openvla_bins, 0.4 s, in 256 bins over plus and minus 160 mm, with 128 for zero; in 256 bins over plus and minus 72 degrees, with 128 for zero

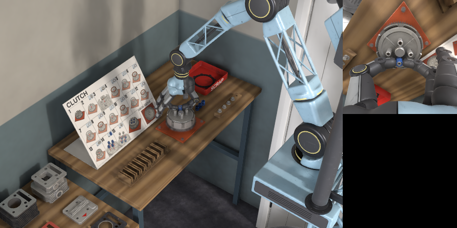R 36 -23 2204, -3 77 64, -99 6 -13, 13, tips 0 -20 157, 30 99 175, 0 16 160, -30 98 176. Base. Camera 1486, 1 -76 -65

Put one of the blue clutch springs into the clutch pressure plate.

128 128 128 128 128 128 20 128 125 129 128 128 128 128 133 130 128 128 128 128 128 128
